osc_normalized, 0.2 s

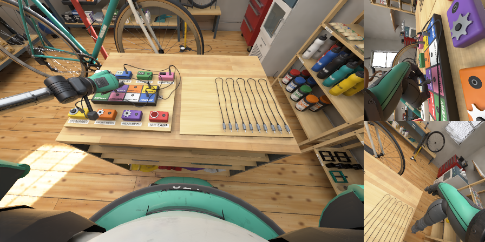R 572 -300 431, 0 0 -100, 100 0 0, 96, tips 15 -12 123, 21 106 124, 4 106 125, -13 107 122, -28 104 102. L 528 341 66, 58 33 -74, -55 83 -7, 1, tips 18 -35 106, 19 -57 108, 7 -45 63, -10 -43 56, -22 -42 51. Base. Head 3 53. Camera 121 4 472, 51 3 -86, 5 -100 -1

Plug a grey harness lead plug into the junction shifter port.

[0.000, 0.000, 0.000, 0.000, 0.000, 0.000, -1.00, 0.000, 0.000, 0.000, 0.000, 0.000, 0.000, 0.000, 0.000, 0.000, 0.000, 0.000, 0.000, 0.000, 0.000, 0.000, -0.019, -0.010, -0.001, -0.007, 0.014, 0.000, 1.00, 0.000, 0.000, 0.000, 0.000, 0.000, 0.000, 0.000, 0.000, 0.000, 0.000, 0.000, 0.000, 0.000, 0.000, 0.000, 0.000, 0.000, 0.000, 0.000, 0.000]
